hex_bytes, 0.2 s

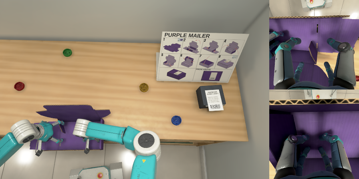R -213 1010 113, 0 100 0, -71 0 71, 39, tips 0 -26 123, 26 0 123, 0 26 123, -26 0 123. L -384 930 114, 13 98 12, -69 18 -70, 92, tips 0 52 123, 52 0 123, 0 -53 123, -52 0 123. Base. Camera 1845, 1 94 34, 100 -1 0

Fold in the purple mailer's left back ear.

800800800800800800A9C80080080080080080080080080080080080081B9FC76780080080044C800800800800800800800800800800800800800800800
